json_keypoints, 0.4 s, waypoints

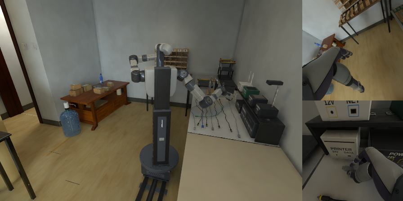R 200 -823 53, 57 -30 -77, -48 -88 -1, 4, tips 15 33 124, 16 59 125, 6 45 62, -10 43 56, -22 42 51. L 516 -71 322, 0 0 -100, -100 0 0, 96, tips 15 12 123, 21 -106 124, 4 -106 125, -13 -107 122, -28 -104 102. Base. Camera -1368 170 719, 92 -5 -39, -6 -100 -1
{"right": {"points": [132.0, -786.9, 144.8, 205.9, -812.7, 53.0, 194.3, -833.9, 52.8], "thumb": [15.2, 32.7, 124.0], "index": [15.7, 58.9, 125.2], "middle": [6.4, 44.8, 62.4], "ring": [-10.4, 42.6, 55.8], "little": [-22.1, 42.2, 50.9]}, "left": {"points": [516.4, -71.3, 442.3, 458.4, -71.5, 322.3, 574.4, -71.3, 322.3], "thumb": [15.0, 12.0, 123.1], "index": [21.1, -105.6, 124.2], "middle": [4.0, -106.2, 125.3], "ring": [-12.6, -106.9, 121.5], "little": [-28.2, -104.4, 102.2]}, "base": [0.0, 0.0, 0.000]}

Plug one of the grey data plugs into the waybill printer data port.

{"right": {"points": [148.5, -768.7, 152.1, 209.6, -816.2, 59.8, 194.9, -830.4, 59.6], "thumb": [18.1, 53.8, 115.9], "index": [19.6, 37.9, 116.1], "middle": [6.4, 44.8, 62.3], "ring": [-10.6, 42.9, 55.6], "little": [-21.7, 42.2, 50.9]}, "left": {"points": [516.4, -71.3, 442.6, 458.4, -71.6, 322.6, 574.4, -71.4, 322.5]}, "base": [-0.1, 0.1, 0.000]}
